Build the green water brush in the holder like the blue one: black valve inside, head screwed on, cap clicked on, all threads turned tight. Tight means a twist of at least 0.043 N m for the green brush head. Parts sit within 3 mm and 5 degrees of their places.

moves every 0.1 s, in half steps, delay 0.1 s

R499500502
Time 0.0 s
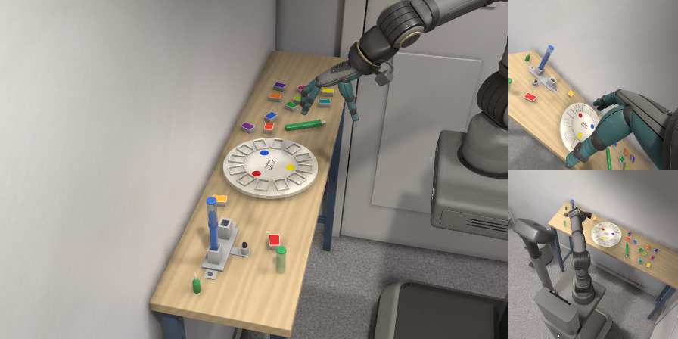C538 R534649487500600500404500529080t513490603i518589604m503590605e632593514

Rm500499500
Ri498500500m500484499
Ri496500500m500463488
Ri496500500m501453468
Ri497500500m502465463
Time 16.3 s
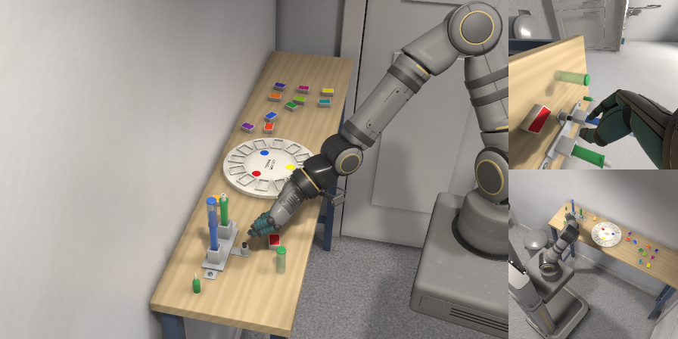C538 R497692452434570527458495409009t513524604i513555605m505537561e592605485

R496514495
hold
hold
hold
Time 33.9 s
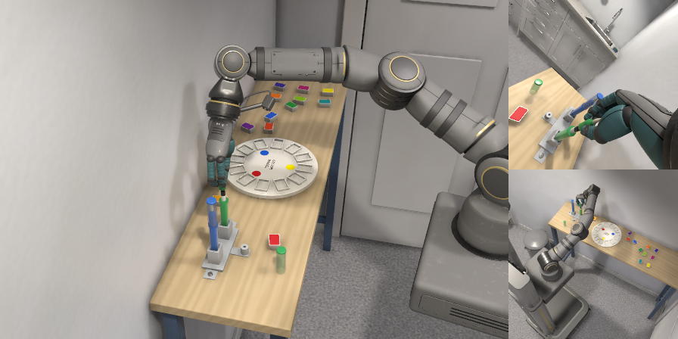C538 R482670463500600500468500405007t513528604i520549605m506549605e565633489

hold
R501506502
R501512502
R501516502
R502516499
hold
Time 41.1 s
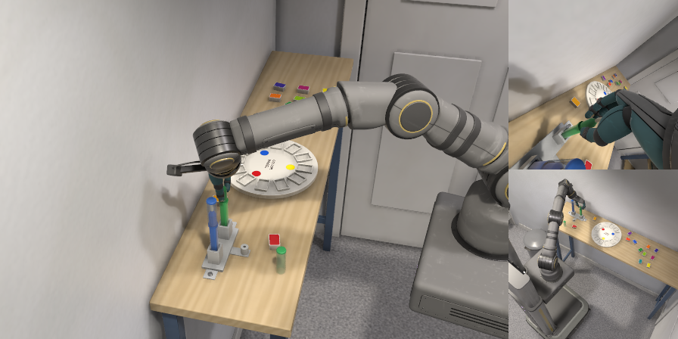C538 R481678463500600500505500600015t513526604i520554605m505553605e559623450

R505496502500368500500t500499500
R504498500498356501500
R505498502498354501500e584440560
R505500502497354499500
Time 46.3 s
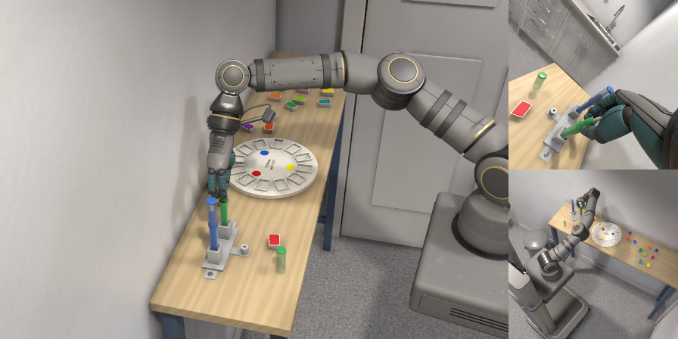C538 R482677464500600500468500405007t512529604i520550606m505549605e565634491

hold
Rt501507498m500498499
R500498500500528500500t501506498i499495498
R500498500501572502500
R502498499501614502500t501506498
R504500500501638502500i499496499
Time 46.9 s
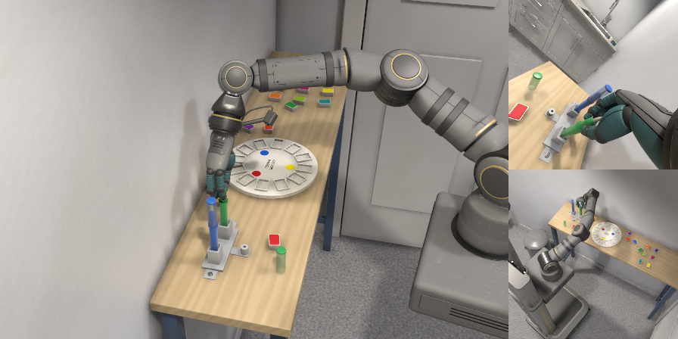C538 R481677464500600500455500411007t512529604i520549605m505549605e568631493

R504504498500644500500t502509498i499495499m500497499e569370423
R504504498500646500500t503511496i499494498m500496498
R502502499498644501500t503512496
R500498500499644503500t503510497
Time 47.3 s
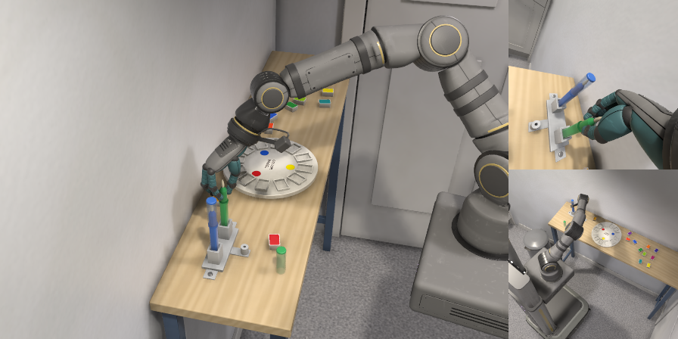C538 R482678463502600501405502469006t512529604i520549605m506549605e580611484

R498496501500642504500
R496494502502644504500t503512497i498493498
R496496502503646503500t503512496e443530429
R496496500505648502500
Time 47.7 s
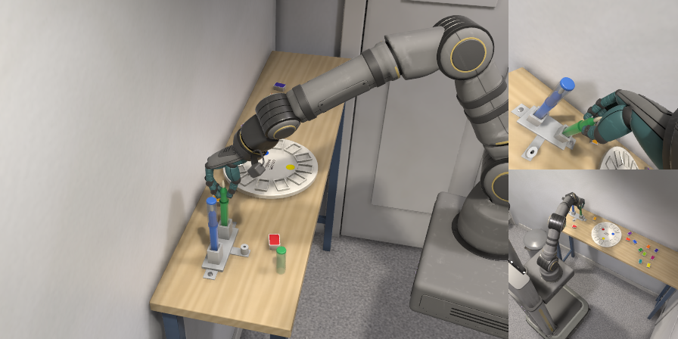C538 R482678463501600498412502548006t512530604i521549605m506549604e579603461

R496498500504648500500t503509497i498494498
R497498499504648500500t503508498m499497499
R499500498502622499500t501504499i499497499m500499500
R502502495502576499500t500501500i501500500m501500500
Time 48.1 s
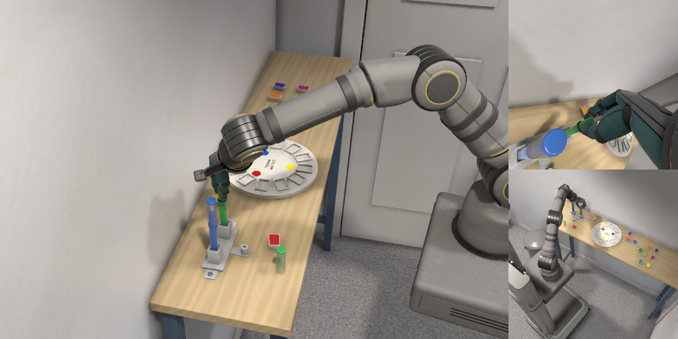C538 R481677464500600499477501597007t512530604i520549606m505549605e566614453

R503502497501508497500t500499500i501501500m501501500
R504500498499440498500i500502500m500502500
R503498503500390500500t500498500i500502500m500502500
R505498502500364500500t500498500i500503500m500503500
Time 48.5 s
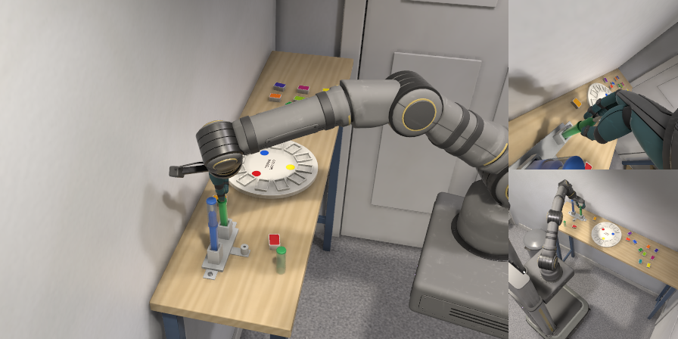C538 R481678463500600500499500600010t512528605i521551606m506550605e561619450

R505498502500356500500t500498500
R504500500500354500500i500502500e580442559
R503500501499354498500t501499500i499501500m499501500
R503500501498356501500
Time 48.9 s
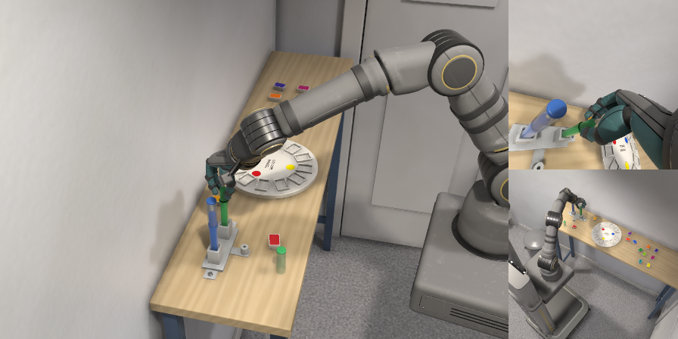C538 R482678463501600500428501569015t512526605i521554606m506553605e576605457

R501500502498358501500
R497498503498358501500t500499500
R496494506498356501500
R494490507496354502500e466622649
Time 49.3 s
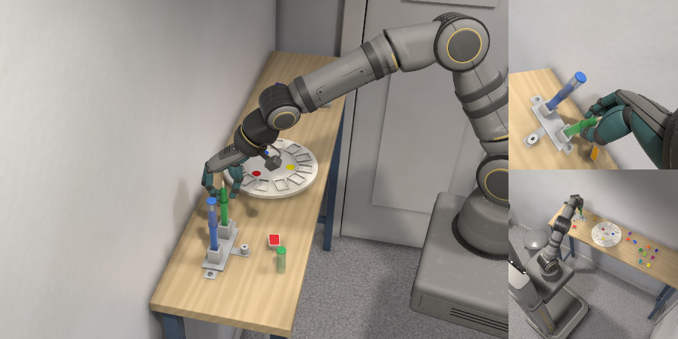C538 R483679463502600501400502495016t513525605i520554606m505554605e581605474

R497490508494354502500
R497494508494356501500
R499498507496378500500t500505500i500495500m500495500
R500502504496420500500
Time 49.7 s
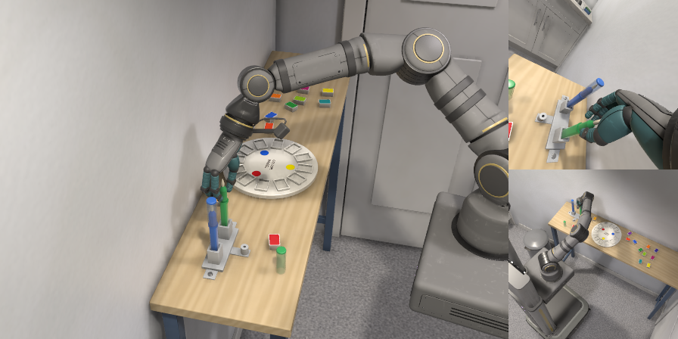C538 R482677463500600501445501417016t513525605i520554606m505553605e570630493

R503502503497462499500t500503499i500497499m500499500
R503500501499486498500t501512496i499493497m500496498
R501500502500516500500t502517494i499491497m500493497
R500500500500562500500t502517494m500493497
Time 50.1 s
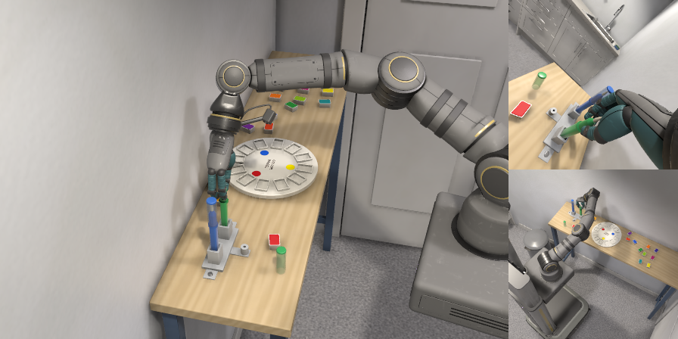C538 R482677464500600500467500405008t513529604i520550605m505550605e566634491

R502498499500608500500t502517494i498490497m499493497
R504500500500636500500t502513495i498491497m499495497
R504502498500646500500
R504504498501646502500t502506498i499495498m500498499
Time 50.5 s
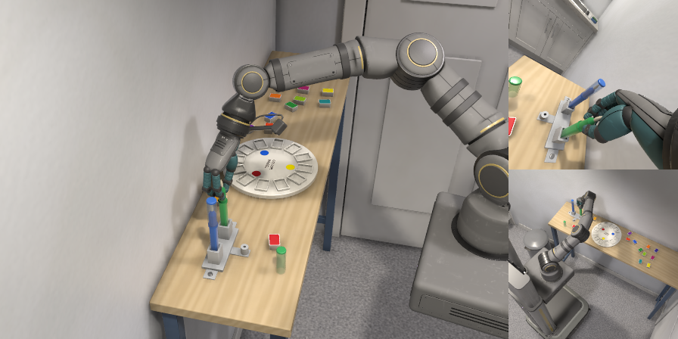C538 R482677463501600501428501430005t512531604i521549605m505549604e575622493

R504502498501646502500t502508498i498494498m501497499
R503500501499642503500t503511497i498493498m500496499
R498496501499642503500t504513495i498493497e489470372
R496496502502644504500t504512496i498494498
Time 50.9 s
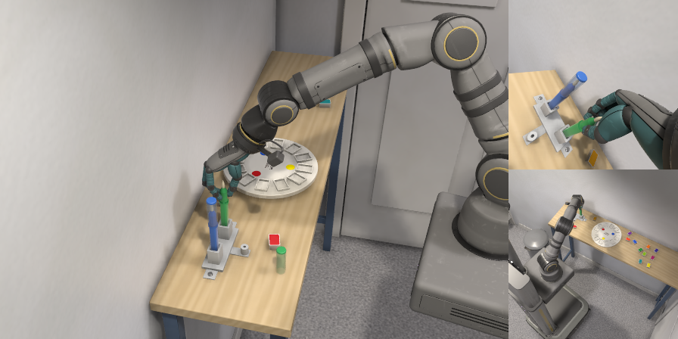C538 R483678463502600499401502516006t511530604i520549605m505549604e581603465

R494496502503646503500t503509497m500497499
R496498502505648502500t503509497m500496498
R496498500504648500500
R497500499504648498500
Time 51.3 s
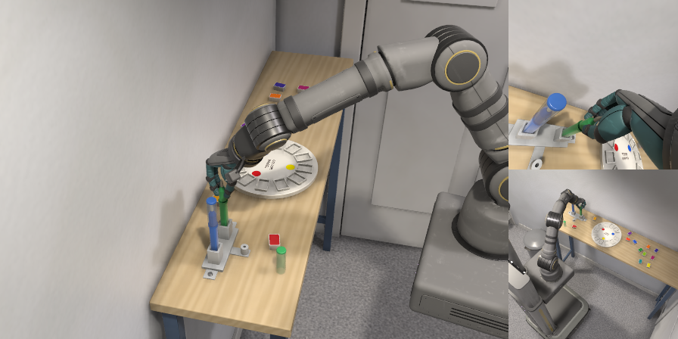C538 R482678463500600498436501577006t512531604i520550606m505549605e575606456

R499500498502630499500t501505498i500496498m500498499
R503502497502586499500t500501500i500499500m500499500
Rt500499500i500501500m500501500
R504500498t500499500i499502500m500502500
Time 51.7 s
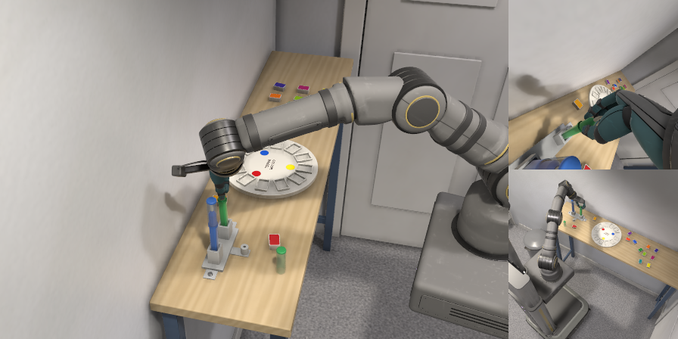C538 R481678463500600499508501600008t512529604i520551606m505549605e559622449

Rt500499500i499503500m500503500
Rt500498500i500503500m500503500
hold
Rt501498500
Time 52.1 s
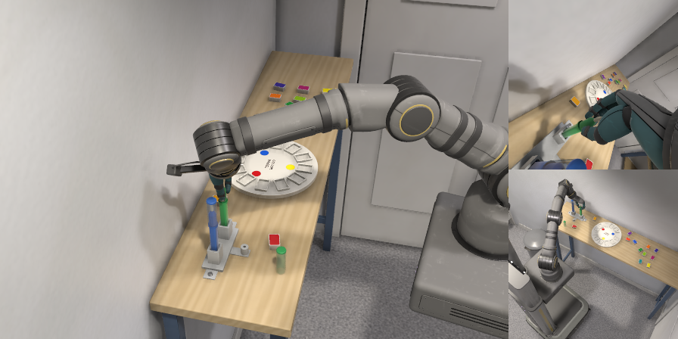C538 R482678463500600500511500599012t512528604i519553606m505552605e559623449

Rt501498500
R501500502500482500500m501501501
R501498502500440500500
R501498502500398500500e573412534
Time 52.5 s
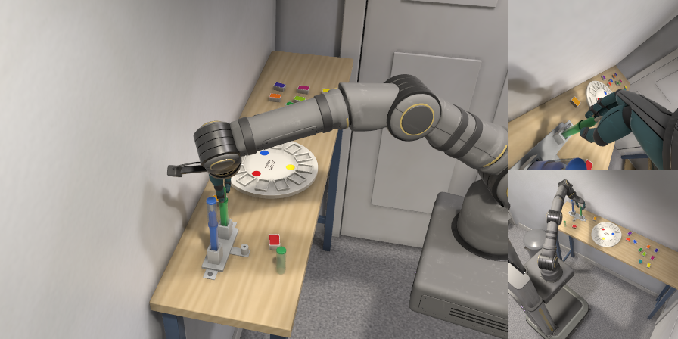C538 R481678463500600500506500600016t512525604i520554606m505553605e559622449

R503498503500368500500
R504498500500358500500
R504498500500354500500
R504500500499356498500
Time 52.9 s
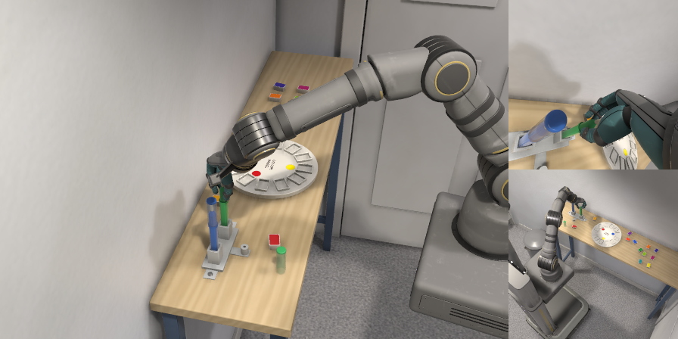C538 R482678463500600500439500579016t512525604i520554606m506554606e572608455

R503500503497358499500
R502500504498362501500
R498498505498362501500e512538639
R496496506497360503500
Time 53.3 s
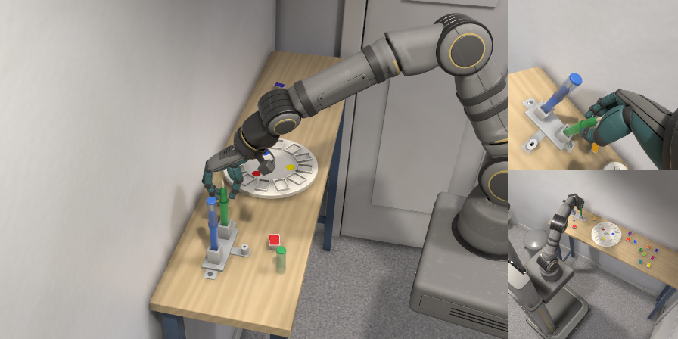C538 R483679463502600501401502510016t512525604i520554606m506554606e581603466

R494492507496356502500
R495488509494354502500
R497490508494356501500
R499498507496368500500t500502501i500496500m500496500
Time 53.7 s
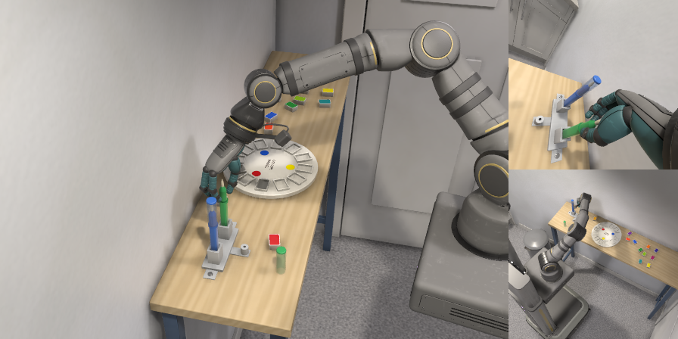C538 R482678463500600502425502434016t512525604i520554606m506554606e578617490

R502502504496406500500t500504501i500494500m500495500
Rt500503500i500497500m500498500
R503500501499482498500t501511497i499494498m500494498
R501500502500504500500t501513496i499494498m499494498
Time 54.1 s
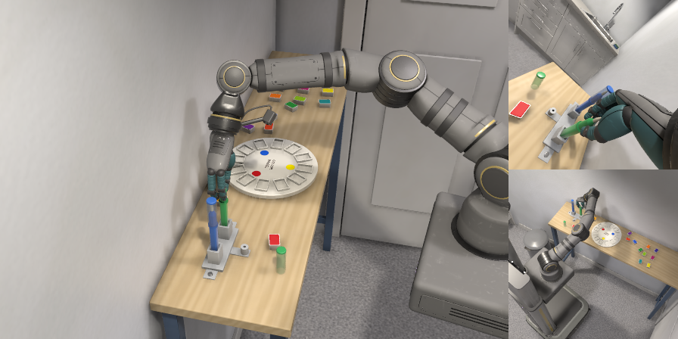C538 R482678464500600500467500406010t512528605i520550606m506550606e566633491

R500500500500548500500t501508497i499495498m500496498
R500498500500594500500t501507498
R504498500500630500500t501506498
R504500498500642500500t501508498
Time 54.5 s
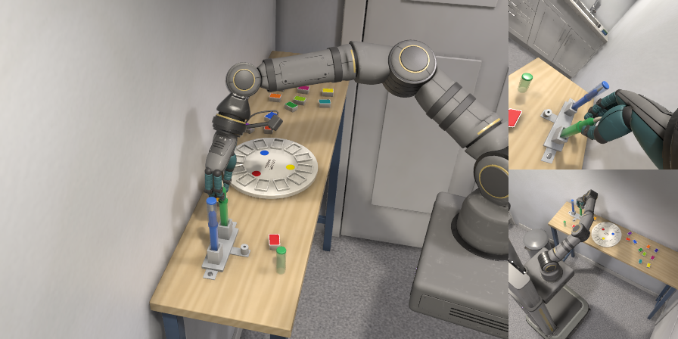C538 R482678463501600500440501420007t512529604i520550605m506549605e570628493

R504504498500646500500t502510497i499495499m499496499
R502504499500646500500t502512496i499494498m499495498
R502500499501644502500e512426345
R500496500500642504500t502510497
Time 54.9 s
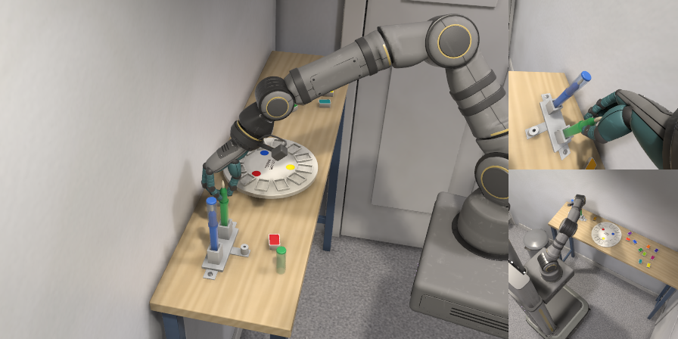C538 R482678463502600500401502489006t512529604i520549605m505548605e581608479

R498496501502644504500
R496496502502646504500
R494496501503648503500t503510497
R496498500504648500500
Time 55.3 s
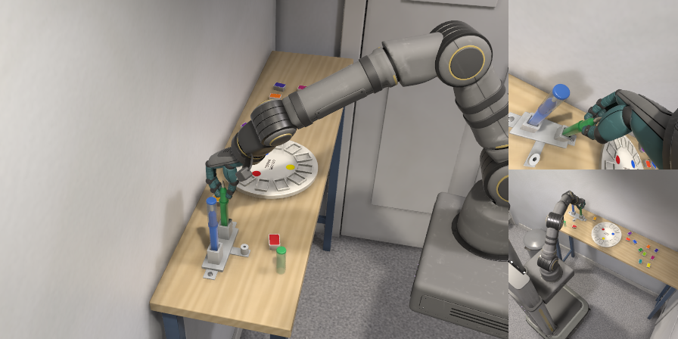C538 R482678463501600498424502565006t512529604i520549605m505548605e578604459

R497498499504648500500
R499500498504640498500t502507498i499496499m500497499
R501500497504600498500t500502500i500499500m500499500
R503502497502544499500t500499500i500501500m500501500
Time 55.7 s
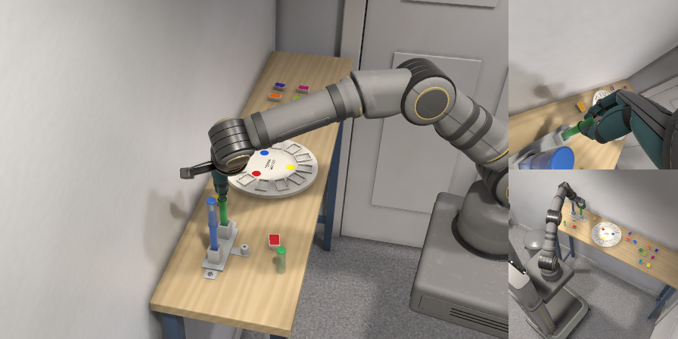C538 R481678463500600500503500600007t512529604i520550605m505548605e561620449

R504500498502470499500t500499500m500501500
R503500501500412500500t500499500i500502500m500502500e562422528
R503498501499374498500t500498500i500503500m500503500
R504498500499358498500t500497500
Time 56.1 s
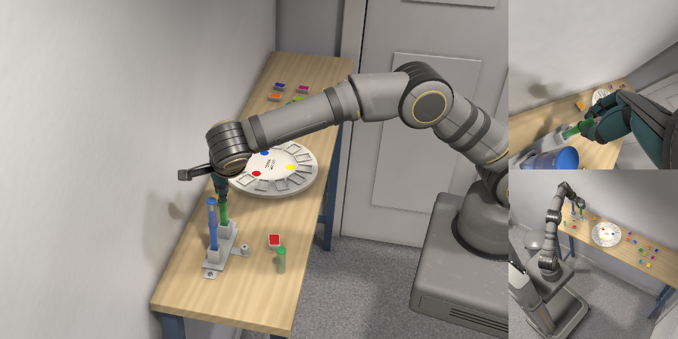C538 R481678463500600500481500598011t511527605i520551605m505550605e563617450

R504498500500354500500m500502500
R504500500500354500500t501499500m500502500
R503500501498358501500
R501500502498362501500
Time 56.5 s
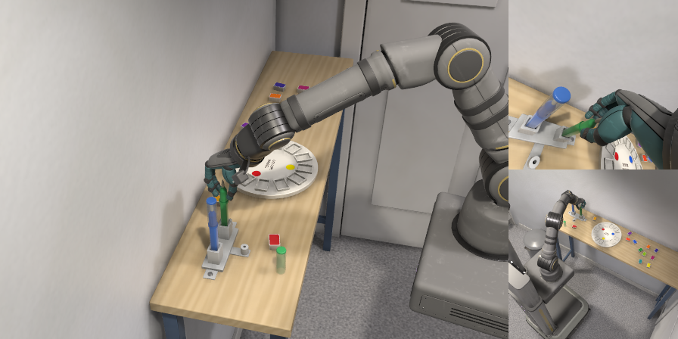C538 R482678463501600500415501553015t512525605i520553605m505553605e577604458

R500500504498364501500i500501500
R498498505498364501500e498560653
R496494506496362502500
R494488507494358502500
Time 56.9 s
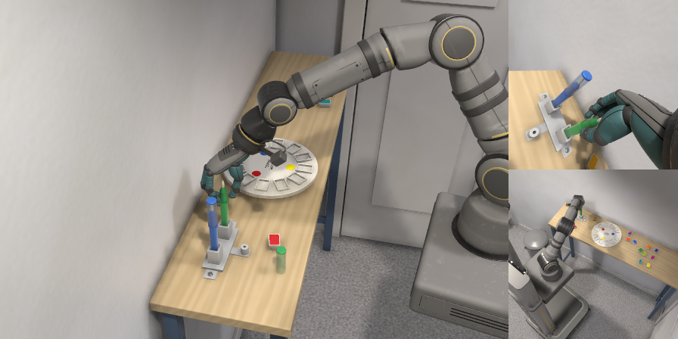C538 R483679463502600502403502477016t512525605i520554605m505554605e581606475

R495490509494356502500
R497494508496358500500t501502500i500499500m500499500
R501502506496390500500t501505500i500495500m500495500
R502504504497434499500
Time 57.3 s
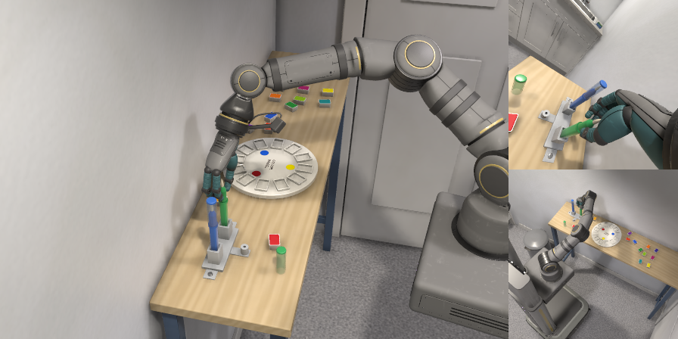C538 R481677464500600501449501414015t513526605i520554605m505553605e572626493

R503502501t500506498i500497499m500498499
R503498501500492500500t501515495i499494498m500495497
Rt502517493i498492497m500494496
Rt502517494i498491497m500493497
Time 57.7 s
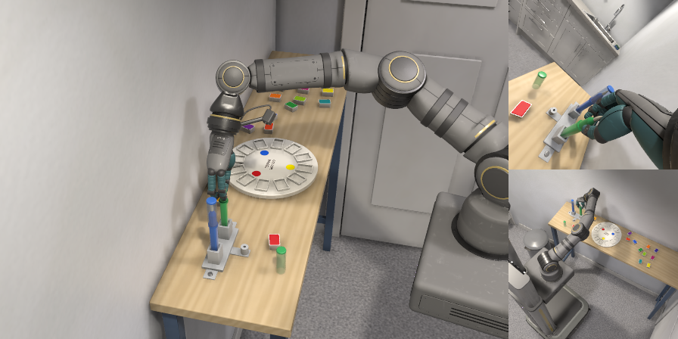C538 R482678464500600500467500406006t513531604i520551605m505549604e566633491

Rt502512496i498492497m500495498
R500500500
Rt501511496i499492497
Rt501510496m500496498
Ri499493498
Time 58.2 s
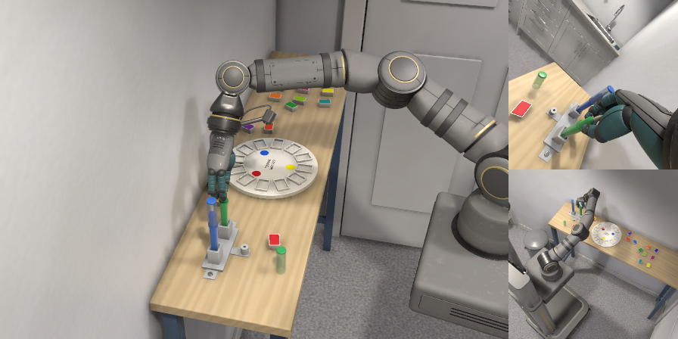C538 R482678464500600500467500406006t513531604i520551605m505549604e566633491

R502500499m500497499
hold
hold
hold
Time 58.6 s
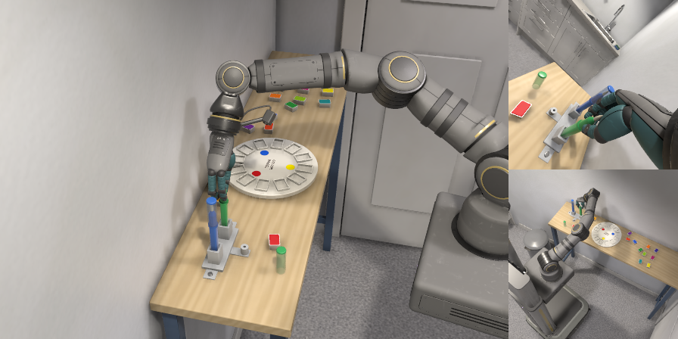C538 R482678464500600500467500406006t513531604i520551605m505549604e566633491

R500500500500544500500
R500500500500590500500t501508498i499494498
R502500499500630500500m500497499
R504502498500642500500t502509497
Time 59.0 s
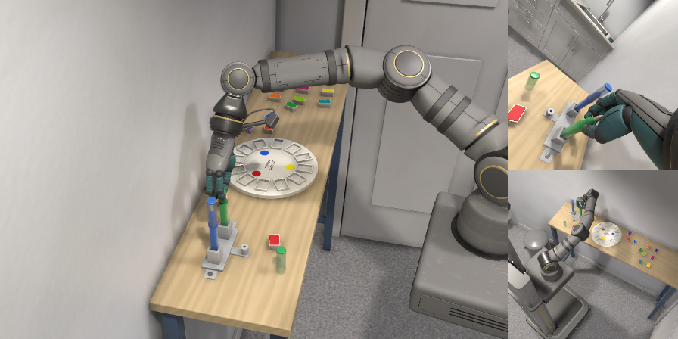C538 R481678463500600500450500413006t512531604i520551605m505549604e570629493

R504504498500646500500t502510497
R504504500500646500500t503512496i498493498m500495498
R502502499501644502500
R500498500499642503500e497460360
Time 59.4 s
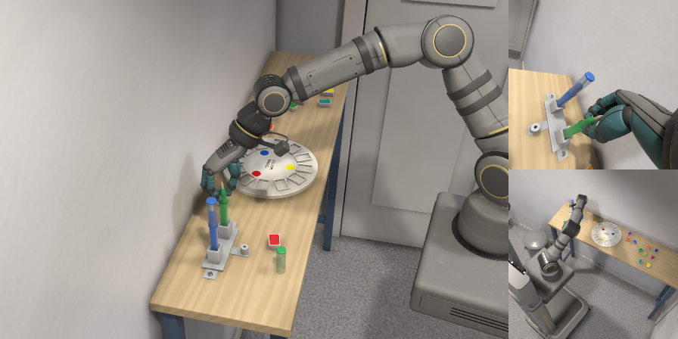C538 R482679463502600501403502477006t512531604i520550605m505549604e580608479

R497496499502642504500t503511497
R496498502502646504500
R494498501503648503500
R494498501504648500500t503510496
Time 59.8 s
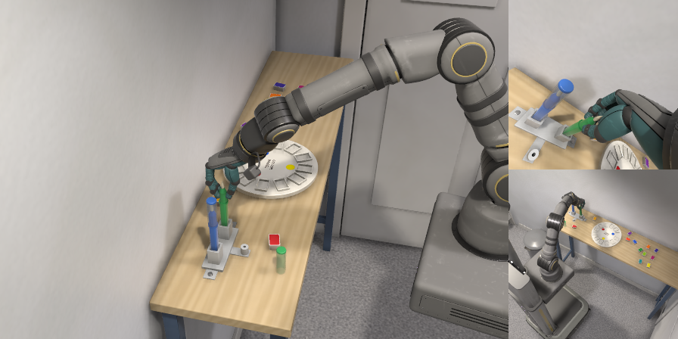C538 R482678463501600498417502555006t512531604i520550605m506549605e579604459

R496500500504648500500t503507498i499495499m499497499
R497500499504642498500t502505499i499497499m500498500
R501500497502604499500t500502500i500499500m500499500
R503500497502552499500t500501500i500501500m501500500
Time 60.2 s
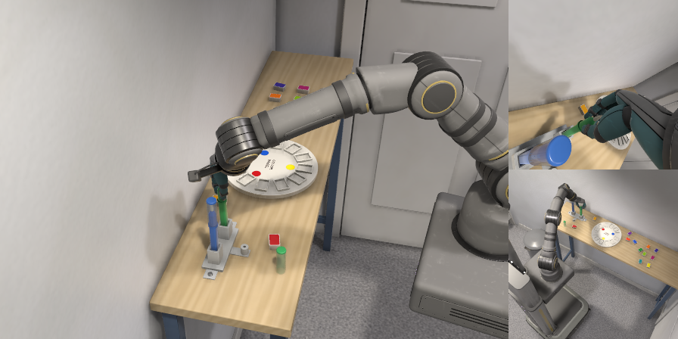C538 R481678463499600499495501600007t512530604i520551605m505549605e561620449

R504500498502480499500t501499500m500501500
R504500498502418499500t502499500i500502500m500502500
R503500501501378497500t502498499i500503499m500503499e584404538
R504498500499360498500t501497499m500503499
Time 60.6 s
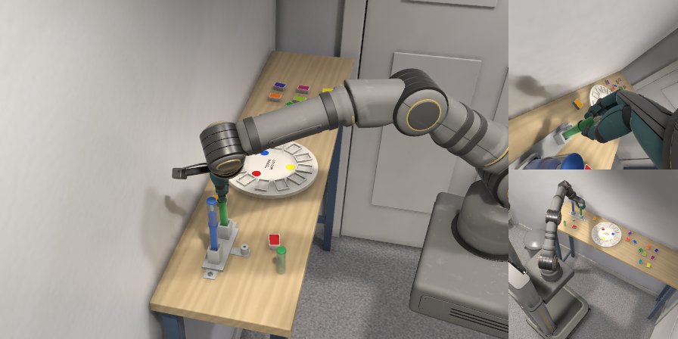C538 R481678463500600500492500600010t511529605i520552606m506551605e563617449

R504500500499354498500t500498500i500502500
R504500500498354501500t500498500i500500501m500501500
R504500500498356501500
R502500504498362501500t500499500i500499500m500500501
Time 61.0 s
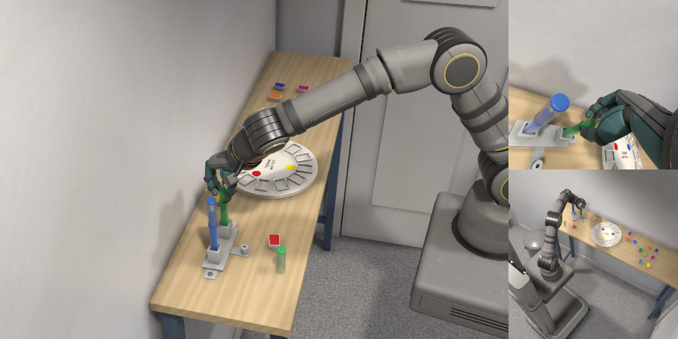C538 R482679463501600500416501555015t512526604i520555606m506553604e579603460

R500500504500364500500
R498500505498364501500e499556650
R496494506496360502500
R494490507494358502500
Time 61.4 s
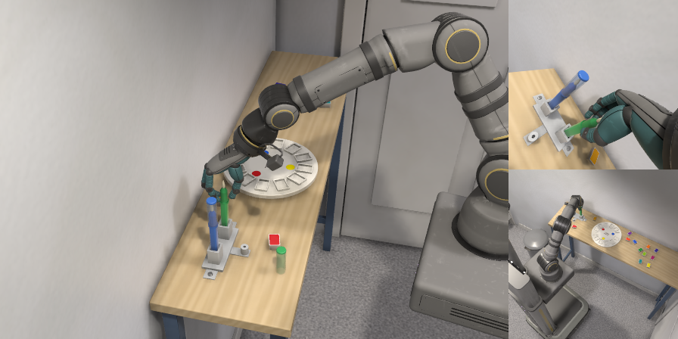C538 R483680462502600502402503480015t512525604i520554605m506554605e580609481

R495488509494356502500
R497494508496358500500i500499500m500499500
R501500506496386500500t500504500i500495500m500495500
R502504504497428499500
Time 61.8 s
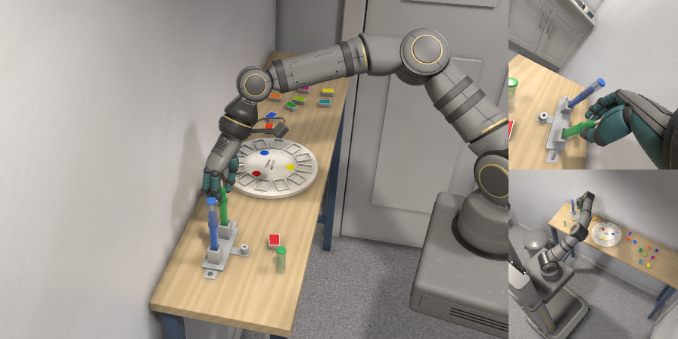C538 R482677463500600501448501415015t512525604i520553605m506553605e569629492

hold
R502500499500490500500t501503499i499498499m500499499
R500500500500526500500t501507497i499496498m499497498
R500500500500572500500t501512496i499494498m499495497
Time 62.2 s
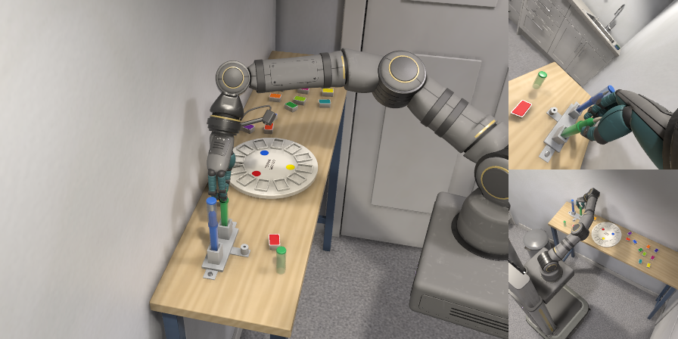C538 R482678464500600500467500405009t513528604i520550605m506549605e566632491

R502498499500616500500
R504498498500638500500t501510497
R506502498500644500500t503510497i498494498
R504504498501646502500t505510497m500496499
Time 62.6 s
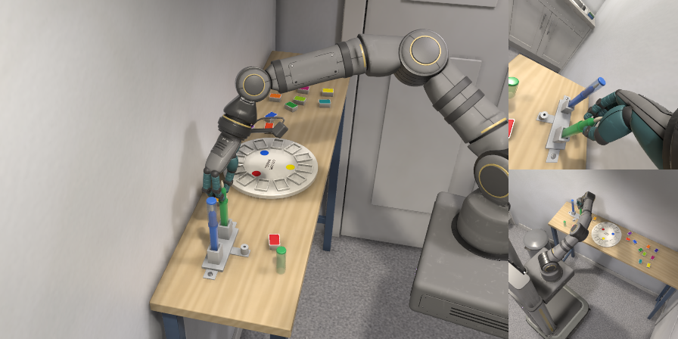C538 R482678463501600501425501434006t510530603i520549605m505548604e576620491

R502502499501644502500
R502498499499644503500e504446352
R500496500500642504500
R498496501502644504500t508510497m500493497
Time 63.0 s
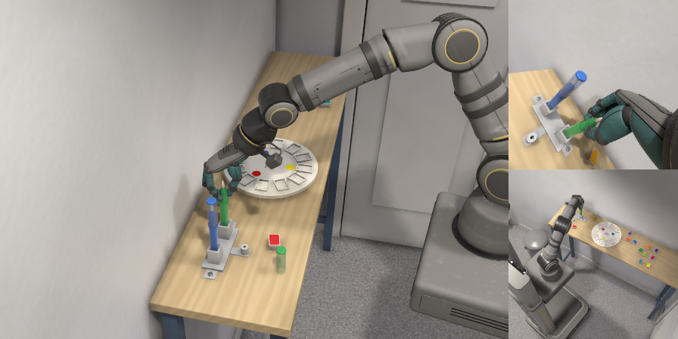C538 R482679463502600500400502509006t508530603i520548605m505550605e581604468

R496496502503646503500t507509497i500498499m500491496
R496496502504648500500
R496498502504650500500
R498498501504650500500
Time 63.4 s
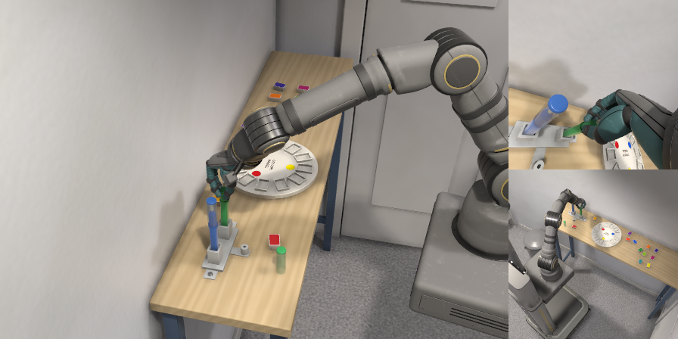C538 R482678463500600499448501585004t514531603i519545603m506551606e570610452

R501500497502622499500t499503499m499496498
R504500494502576499500t497496501m500501500
Rt497494502i500501500m500502501
R506498498500506500500t498494501i500502500m500502500
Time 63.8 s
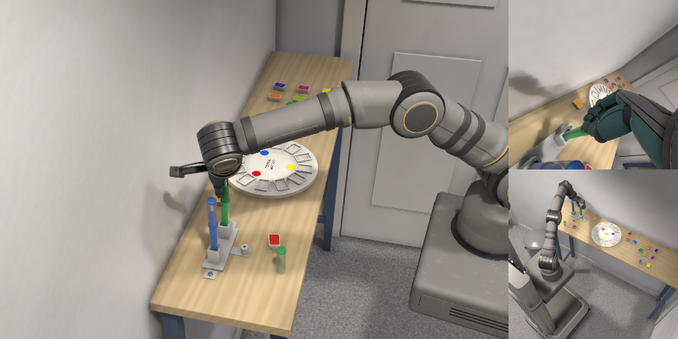C538 R481678463500600500507500600001t515534602i520545604m506551606e560622448

Rt498495501i500503501m500502500
Rt499496500i500503500m500502499
Rt499491501i500510501m500507500
R501500502i501511501m500506500
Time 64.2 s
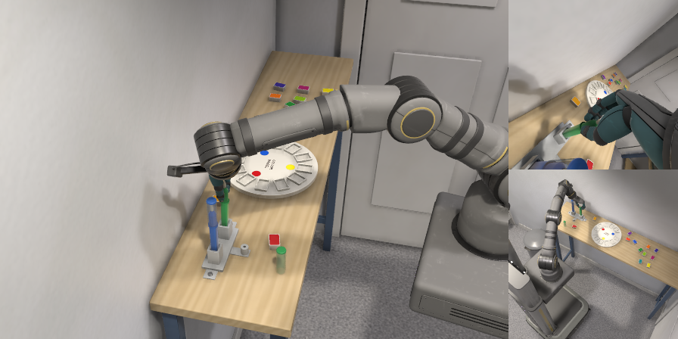C538 R482678463500600500510500600011t513528603i519548604m506554606e559622447

Rt500494501
Rt500497500i500505500
Rt500498500i500502500
hold
